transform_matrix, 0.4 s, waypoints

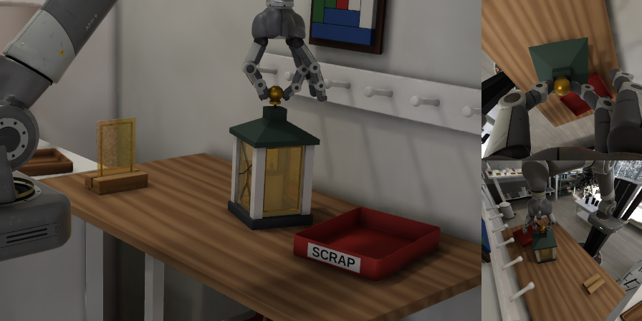R 699 0 288, 0 -1 -100, 85 -52 1, 27, tips 0 -26 175, 30 95 176, 0 24 177, -30 94 176. Camera -472 -1190 561, 65 72 -25, 75 -66 4
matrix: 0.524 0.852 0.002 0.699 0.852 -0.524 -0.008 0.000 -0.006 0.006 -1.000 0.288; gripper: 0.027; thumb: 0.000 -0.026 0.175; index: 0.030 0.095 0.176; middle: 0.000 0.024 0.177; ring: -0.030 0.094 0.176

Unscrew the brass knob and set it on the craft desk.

matrix: 0.458 0.889 0.004 0.700 0.889 -0.458 -0.007 0.028 -0.005 0.007 -1.000 0.301; gripper: 0.011; thumb: 0.000 -0.011 0.170; middle: 0.000 0.000 0.168; ring: -0.030 0.095 0.176
